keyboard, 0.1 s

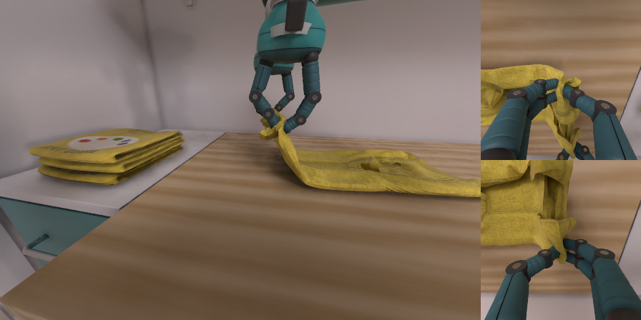R 74 42 415, -1 100 -1, -99 -1 13, 0, tips 0 -8 143, 12 9 145, -12 9 145. L 67 42 268, -1 100 -1, -97 0 25, 2, tips 0 10 143, 12 -10 145, -12 -9 145. Base. Head 0 22. Camera 151, 0 38 93, 100 0 0

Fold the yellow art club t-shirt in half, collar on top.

R> d7 r7 s1 x1 L> d7 r6 x2
